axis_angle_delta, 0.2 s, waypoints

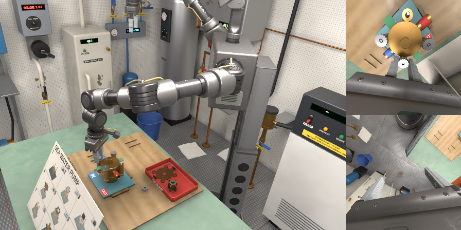R 572 -241 543, 0 0 -100, 0 100 0, 110. L 587 407 132, 0 0 -100, 20 98 0, 24. Base. Camera 236 1295 909, 4 -86 -51, -99 -9 7

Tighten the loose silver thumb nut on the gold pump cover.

right position: 0.0 0.0 0.0
left position: 0.0 -0.1 0.0; rotation: 0.00 0.00 -1.00 32.5; gripper: 0.0
base: 0.0 0.0 0.0
